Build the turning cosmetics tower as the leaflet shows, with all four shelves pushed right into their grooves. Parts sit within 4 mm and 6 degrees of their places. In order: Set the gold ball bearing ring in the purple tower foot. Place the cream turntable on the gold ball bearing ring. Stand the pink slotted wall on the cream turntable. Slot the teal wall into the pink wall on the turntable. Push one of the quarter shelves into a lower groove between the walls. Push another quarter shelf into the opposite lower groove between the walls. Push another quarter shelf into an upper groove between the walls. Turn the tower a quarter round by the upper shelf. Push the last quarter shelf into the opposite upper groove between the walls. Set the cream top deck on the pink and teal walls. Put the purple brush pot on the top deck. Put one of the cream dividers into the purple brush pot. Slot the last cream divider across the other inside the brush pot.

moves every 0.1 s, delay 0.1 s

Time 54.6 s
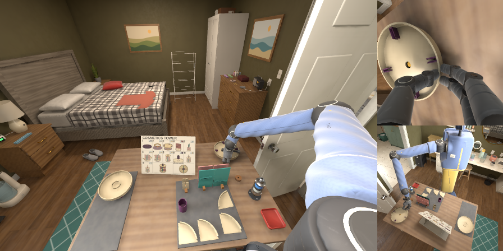C535 R572716442508594533477534409000t500488676i515509677m485508677e632568363 E474534

hold
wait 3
R498501500
R498502501
hold
hold
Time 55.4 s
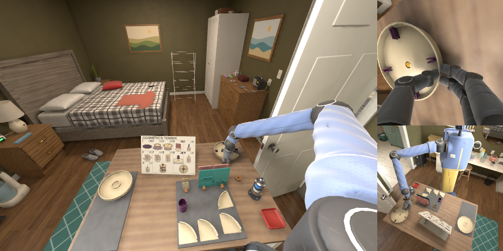C535 R572717442508594533477534409000t500488675i515509677m485508677e631568364 E474534

hold
Rt500514493i500490496m500490496
Rt500501500i500499500m500499500
Rt500499500i500501500m500501500
Rt500498500i500503500m500503500
Rt500497499i500504500m500504500
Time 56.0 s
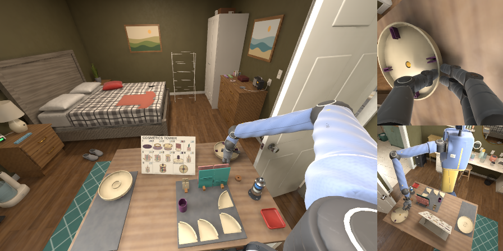C534 R572717443508594533477534409002t500485676i515510677m485510677e631568364 E474534

Rt500497499i500504500m500504500
R499502500
Rt500499500i500503500m500504500
Rt500499501i500503501
Rm500503501
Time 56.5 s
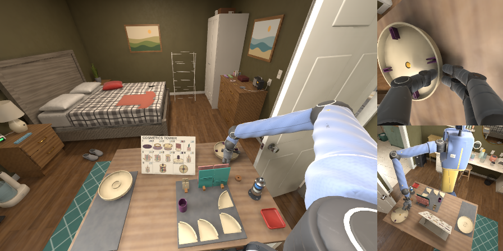C534 R572717443508594533477534409010t500482676i515515677m485515677e631568364 E474534

Ri500502501
hold
Ri500501500m500501500
R498496500
R498487500
R495478497499500500500t500502499i500498499m500498499
R490473492498498500500t500505498i500495498m500495498
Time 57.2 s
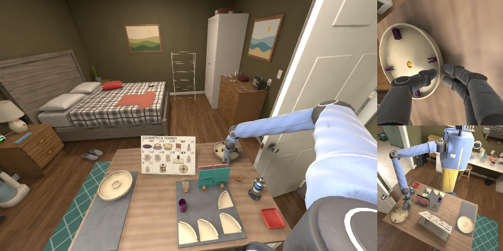C535 R572715442508594533477534409013t500481676i515517678m485518678e632567363 E474534

R484469484497496500500t500501500i500498500m500499500
R477465477497495500500t500504499i500497499m500497499e514487488
R472461472496493500500t500507497i500495498m500495498
R470458470495493499500t500499501i500501501m500501501
R469458469494493499500t500496502
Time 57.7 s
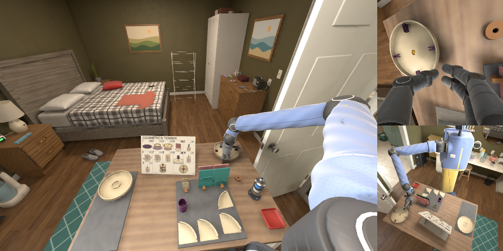C535 R562695431504595530485530406001t500489674i515511676m485512676e637559359 E474534

R468458469493492500500
R466462467491492500500
R464469465487492500500i500501500e496488503
R460479463482492500500e487487511
R459488462477492500500
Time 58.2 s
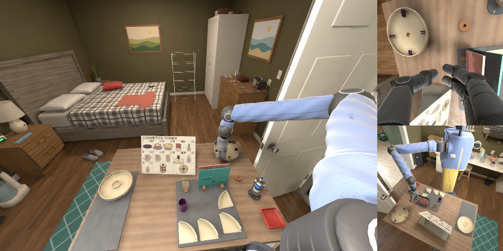C534 R548676416501598519497519402009t500484676i515515678m485515678e635554362 E474534

R461496464476493499500
R467499470478495499500
R474499476482496500500e486496510
R482498483486497500500e490490506
R489497490491498500500e497490501
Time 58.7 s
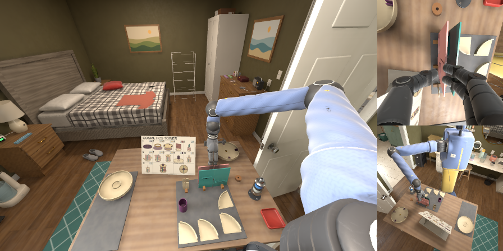C534 R532672397502599484508484402009t500483676i515515678m485516678e619550373 E474534

R493498495495499500500
hold
hold
hold
hold
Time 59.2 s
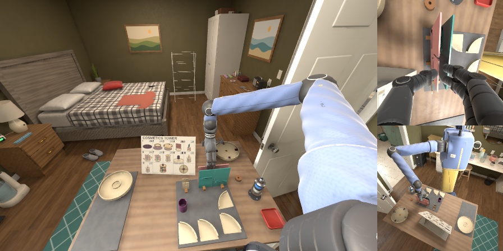C534 R529671394502597476510476403009t500483676i515515678m485516678e614546376 E474534

hold
hold
hold
hold
R499502501
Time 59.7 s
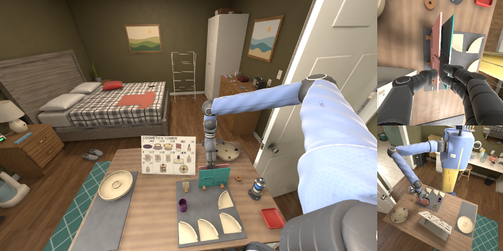C534 R529671394502597476510476404009t500483676i515515678m485516678e614547376 E474534

hold
hold
hold
R499507500
R500512500500499499500
R500514500
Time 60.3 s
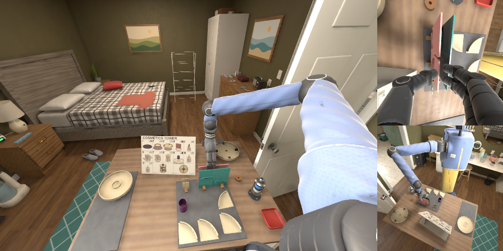C534 R530673394502597476510476404009t500483676i515515678m485516678e614548376 E474534

R499511500
R499510501
R499509502
R498508503
R497507504
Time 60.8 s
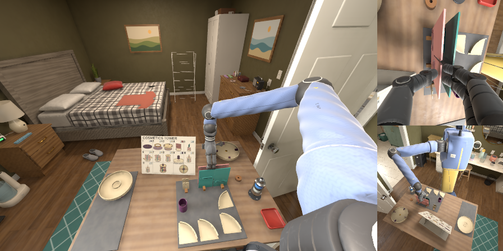C534 R530678394503597476511476404009t500483676i515515678m485516678e613550377 E474534

R497505503
R498503501
hold
Rt500504500i500495500m500495500
hold
